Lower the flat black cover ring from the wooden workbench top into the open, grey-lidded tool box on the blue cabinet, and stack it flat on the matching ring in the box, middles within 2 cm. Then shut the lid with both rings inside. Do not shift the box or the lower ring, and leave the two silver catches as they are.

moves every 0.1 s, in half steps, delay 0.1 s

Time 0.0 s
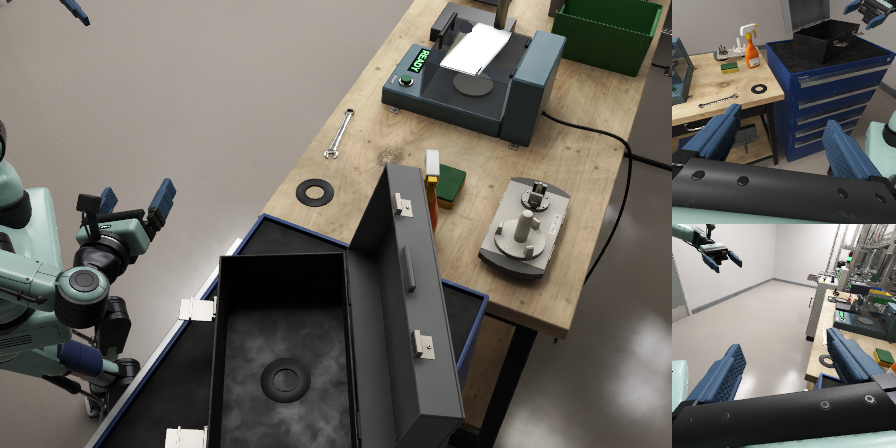C549 R425712449514514598595470491094e345689407 L386714578567534434426518435094e302685557

hold
R504502504498498498500
R509506513492494494500
R520514529485486487500
R531522546475478478500
R544530563466472472500
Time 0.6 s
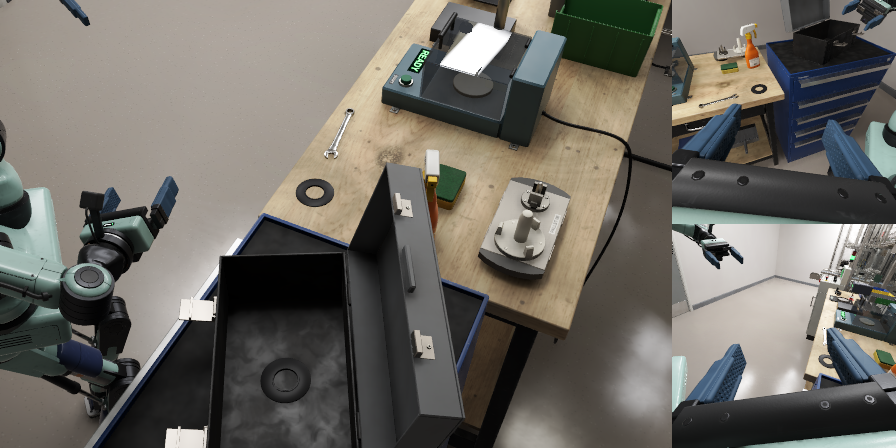C549 R426713451512517598594467494094e347689408 L385714578567534434426518435094e302685557

R552534573460468466500
R557538578456464463500
R559540578456462463500
R561540578456462463500
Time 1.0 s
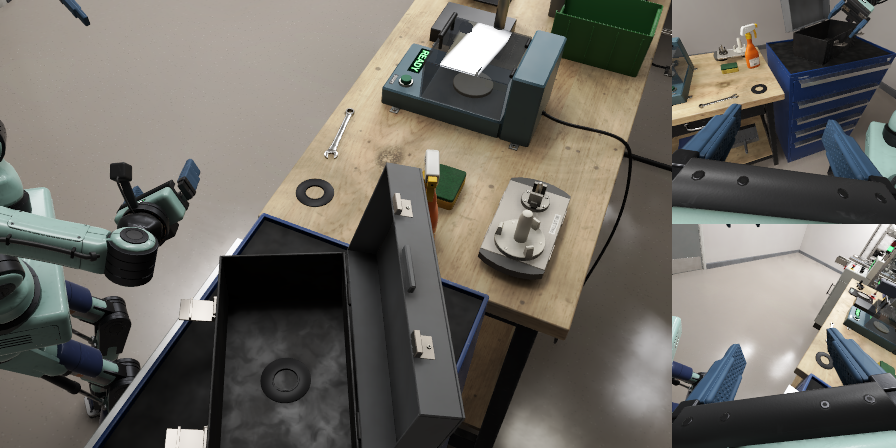C549 R433718462499536593586452519094e360687413 L386714578567534434426518435094e302685557

R561538578456464461500
R562538576456464461500
R562538576454464461500
R564540574454464461500
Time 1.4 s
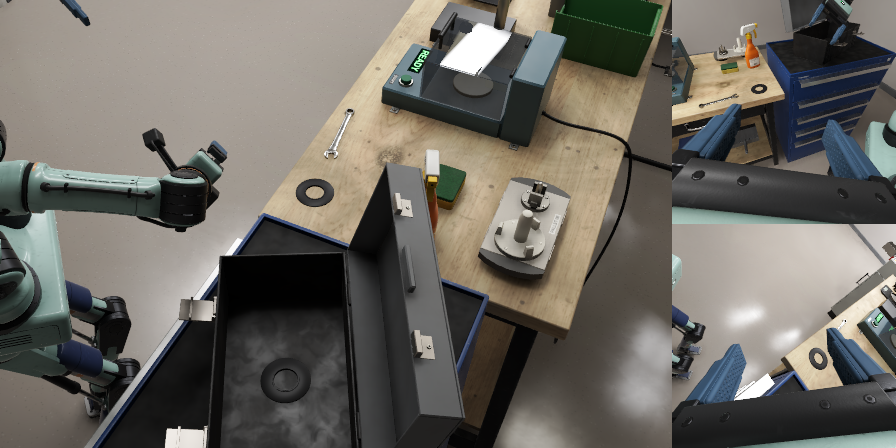C549 R443724474491559580568445548094e374687424 L386714578567534434426518435094e302685557

R566540574456464461500
R570548574456464461500
R574558575458464459500
R578576575458464459500
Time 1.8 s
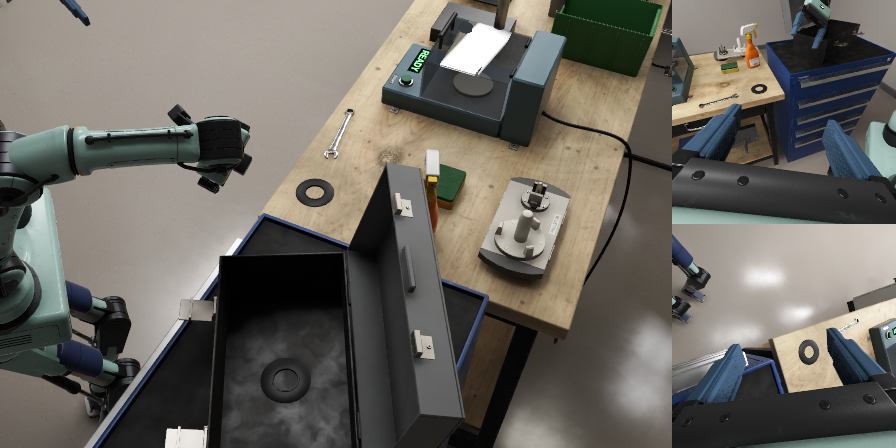C549 R454731486491579561543448574094e386689438 L386714578567534434426518435094e302685557

R584590573461464458500
R586600573461464458500
R590606574463464456500
R590606574463464456500
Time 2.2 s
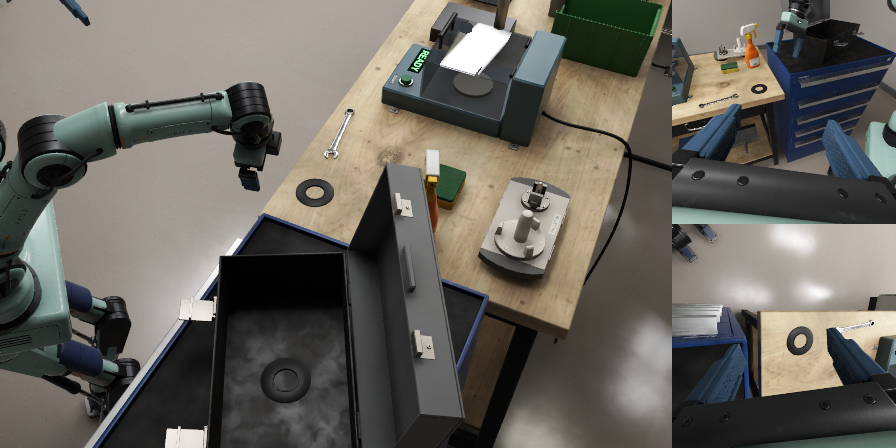C549 R467744498500592539515461591094e396695453 L386714578567534434426518435094e302685557

R592606574463464456500
R588602571463464456500
R584596567464466458500
R571580556470472464500
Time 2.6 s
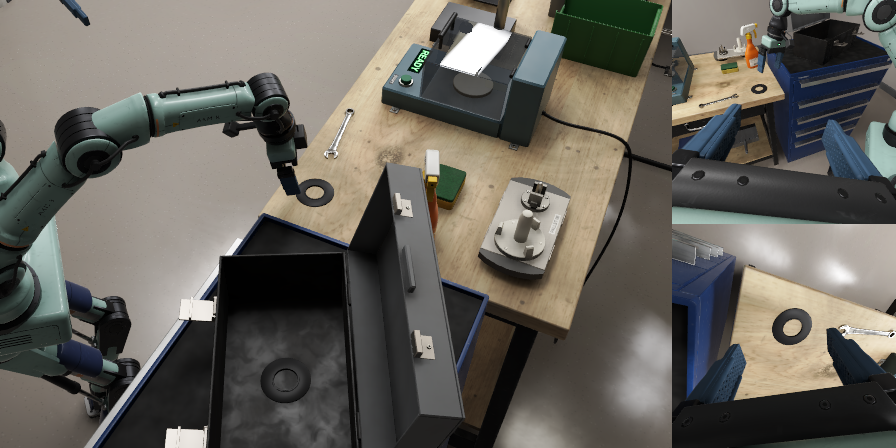C549 R482762510517596521488481597094e403704468 L386714578567534434426518435094e302685557

R553558543478480473500
R534536526487488483500
hold
hold
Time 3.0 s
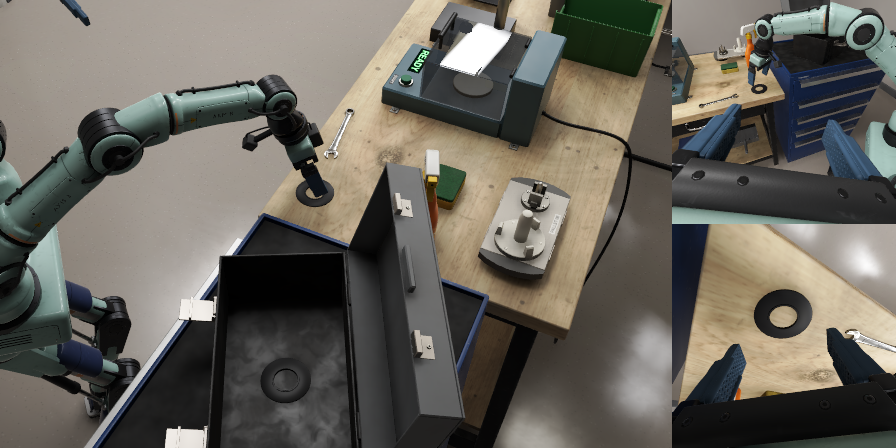C549 R492773518531595510473499596094e407714478 L386714578567534434426518435094e302685557

R502500500
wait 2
R502510502500498500500
R502522502500496502500
R504542502
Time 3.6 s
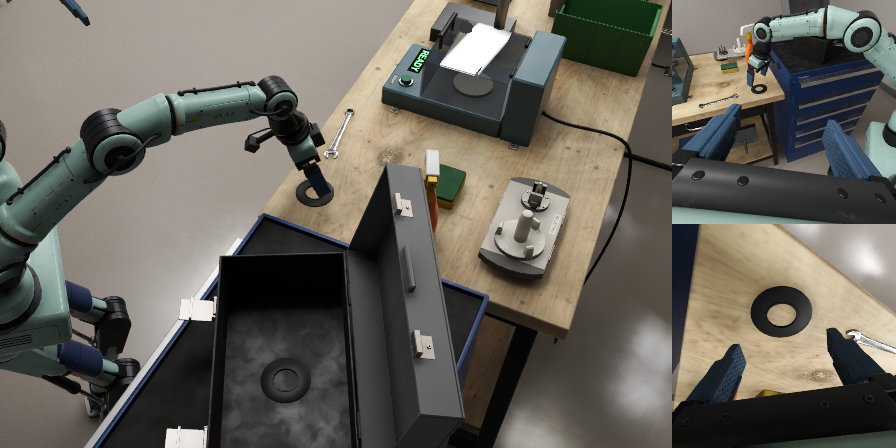C549 R493773519532594510472500596094e407715479 L386714578567534434426518435094e302685557

R504552502500496504500
R504554502
R504548502
R502532502500498500500
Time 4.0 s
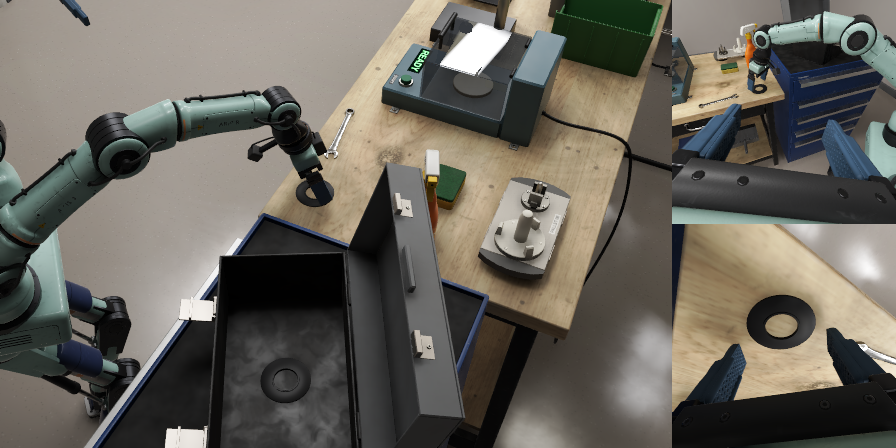C549 R493781519530595510470500595094e409717480 L386714578567534434426518435094e302685557

R502522502
hold
hold
R500504500
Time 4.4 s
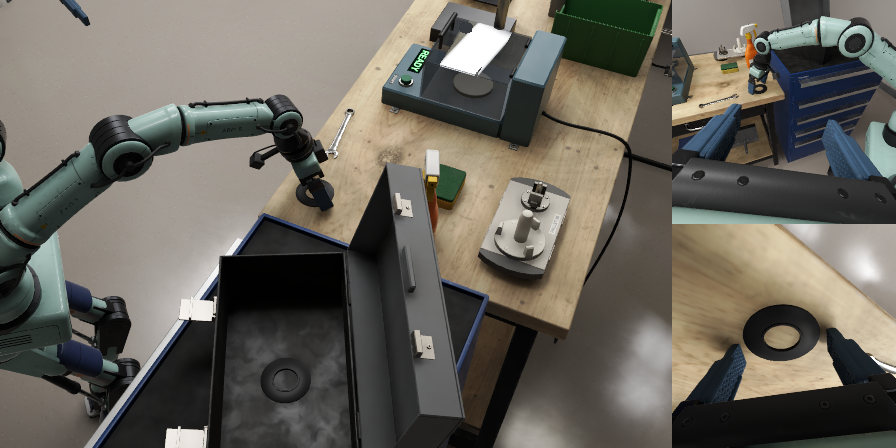C549 R493785520530595510469500595094e410719480 L385714578567534434426518435094e302685557

hold
hold
hold
R500504500500500500472
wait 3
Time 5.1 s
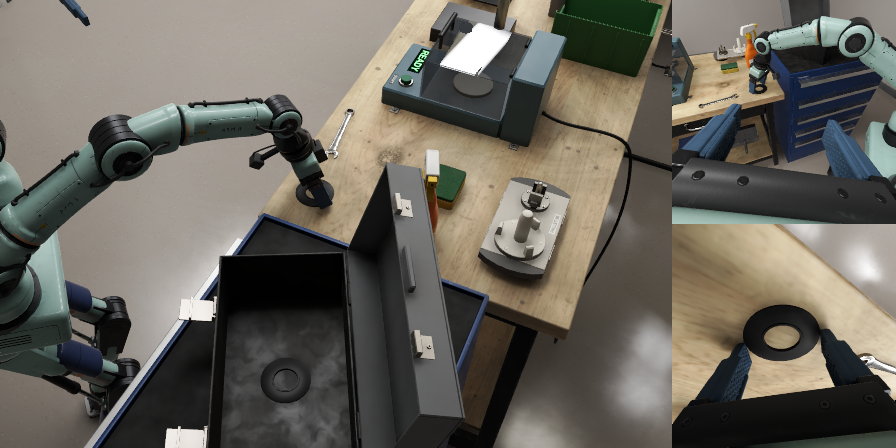C549 R493785520531595510469500595080e409719480 L385714578567534434426518435094e302685557

R500500500
R500490500
R500470494500504500500
R499444484500510500500
R496418462500520500500
R494402438500532502500e477456483
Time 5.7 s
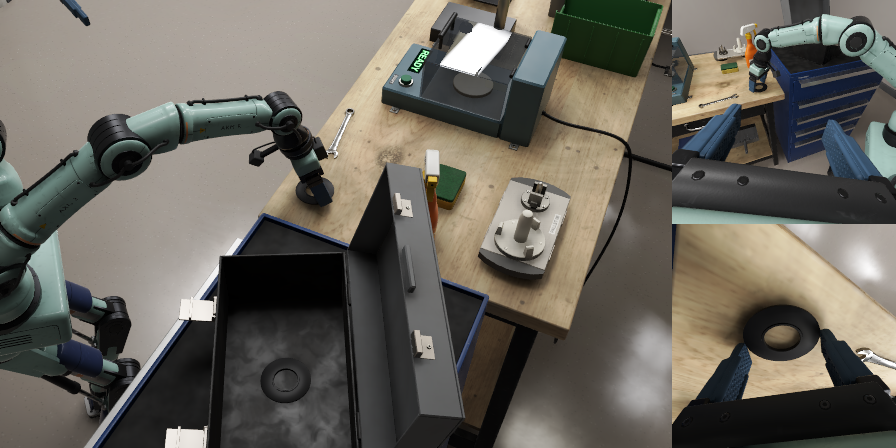C549 R493781519531595510470500596080e409717480 L386714578567534434426518435094e302685557

R493390415500544502500e473450476
R492386401500552502500e474452472
R490382395500558500500e478458469
R489382391500558502500e484468467
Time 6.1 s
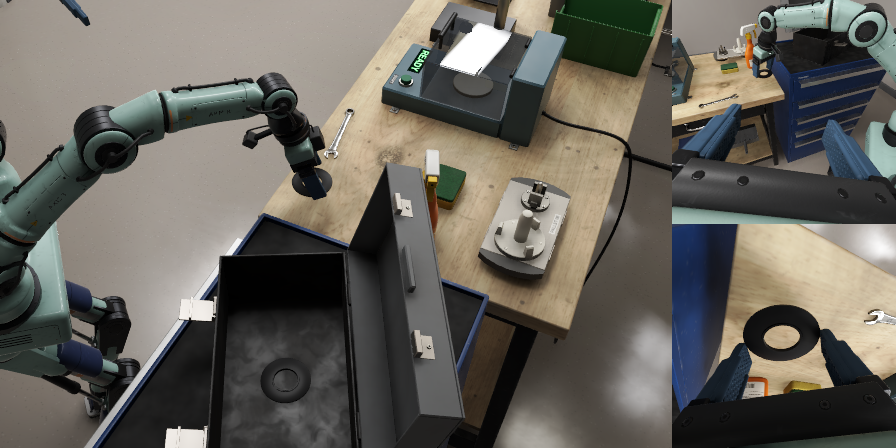C549 R492765507531595503491499600080e405710476 L386714578567534434426518435094e302685557

R487382389500560502500e492478469
R487384389500558502500e504490472
R487392385498560502500e512500471
R485406379498560500500e518508467
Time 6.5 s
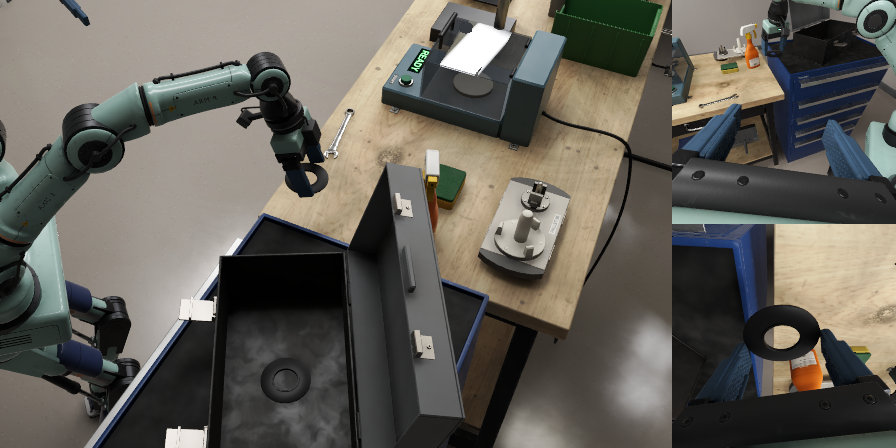C549 R490745490530595493524499597080e403705471 L386714578567534434426518435094e302685557

R484426369498562500500e516504461
R483450357498564500500e507494454
R481468349498566500500
R482480343498566500500
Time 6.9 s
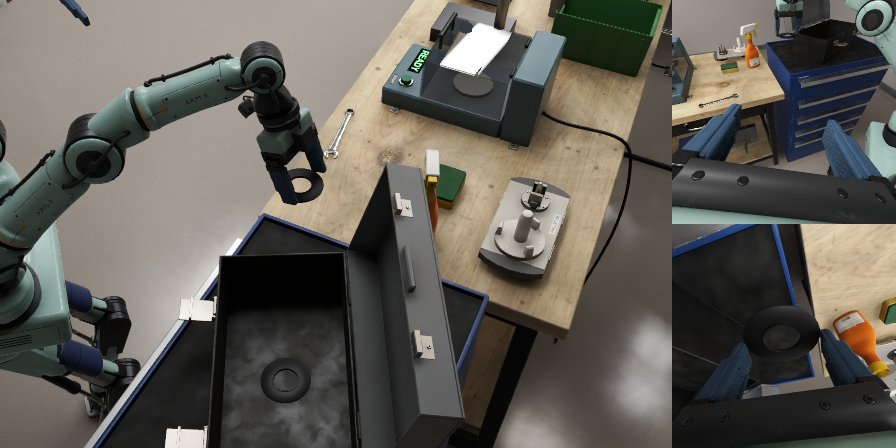C549 R488732469526595483556500583080e405705465 L386714578567534434426518435094e302686557

R482488341498566500500
R480490340498566498500
R479496344498566498500
R483506353498564498500
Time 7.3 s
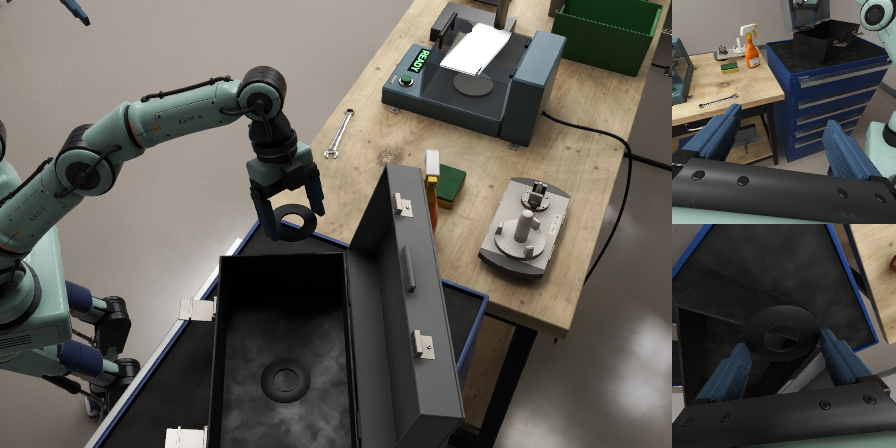C549 R485729443518595474582500557080e406704456 L386714578567534434426518435094e302686557

R486524365500558500500
R491546377500552500500
R495562389500548500500
R496572398500546500500
